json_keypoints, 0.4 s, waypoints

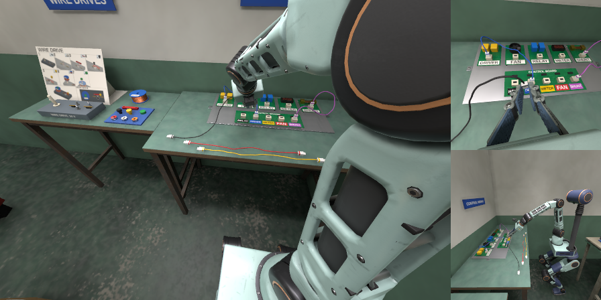R 598 132 954, 68 -12 -73, 11 -96 26, 15. Base. Camera -1 147 1287, 68 11 -73, 16 -99 0
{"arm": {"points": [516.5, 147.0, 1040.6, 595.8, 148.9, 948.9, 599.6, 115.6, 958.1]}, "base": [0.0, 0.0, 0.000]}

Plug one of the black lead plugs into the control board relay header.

{"arm": {"points": [559.4, 157.3, 990.7, 641.3, 168.0, 903.1, 641.7, 148.0, 903.3]}}
